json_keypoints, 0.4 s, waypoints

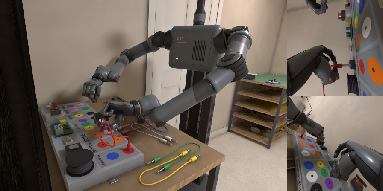R 595 -277 137, 44 24 -86, 77 39 51, 9, tips 17 28 108, 26 64 109, 6 44 75, -13 40 67. L 718 -74 121, 91 7 -41, -25 88 -41, 1, tips 17 -33 107, 25 -56 108, 6 -45 63, -14 -43 56. Base. Camera 1086 384 408, -78 -56 -28, -60 80 4
{"right": {"points": [542.0, -306.7, 240.0, 584.1, -282.9, 129.2, 606.4, -271.6, 143.9], "thumb": [17.3, 28.5, 108.0], "index": [25.5, 64.2, 109.1], "middle": [5.6, 43.8, 75.1], "ring": [-13.1, 40.1, 67.2]}, "left": {"points": [609.1, -82.1, 170.9, 715.5, -64.6, 117.1, 720.8, -83.1, 125.8], "thumb": [17.2, -32.7, 107.1], "index": [24.8, -55.9, 108.0], "middle": [5.6, -44.8, 62.9], "ring": [-13.6, -42.7, 55.8]}, "base": [0.0, 0.0, 0.000]}

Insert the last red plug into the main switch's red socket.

{"right": {"points": [542.1, -305.9, 240.4, 584.4, -283.0, 129.5, 607.1, -271.5, 144.5], "thumb": [17.3, 27.5, 107.0], "index": [25.4, 64.0, 109.0], "middle": [5.6, 43.7, 74.3], "ring": [-12.9, 39.9, 66.9]}, "left": {"points": [607.5, -81.4, 157.8, 713.9, -64.3, 104.1, 719.0, -81.9, 112.4], "thumb": [19.6, -39.9, 103.9], "index": [23.8, -49.7, 104.6], "middle": [5.6, -44.8, 62.8], "ring": [-13.3, -41.9, 56.4]}}
